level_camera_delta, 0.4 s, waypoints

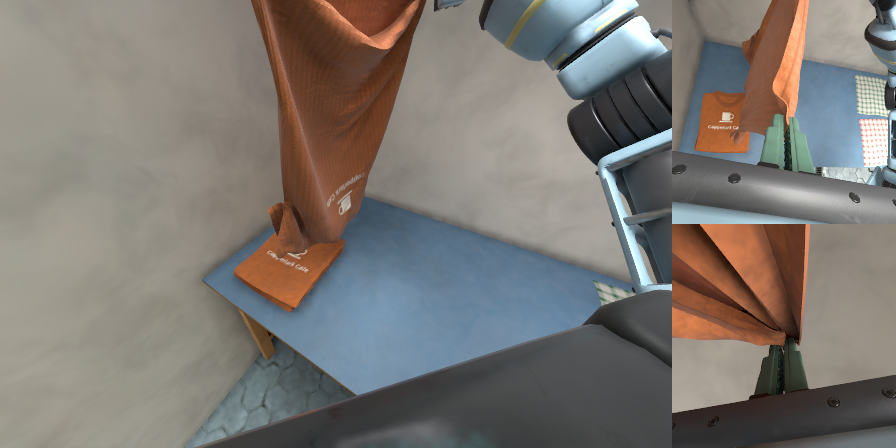R 204 -80 678, 2 16 99, -17 -97 16, 4. L -83 -86 349, 48 74 47, 76 -9 -64, 4. Base. Head -14 40. Camera 1453, 0 65 76, 100 0 0

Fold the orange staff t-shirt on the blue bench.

R499500500500500500503 L499500499500500500503 B484498473
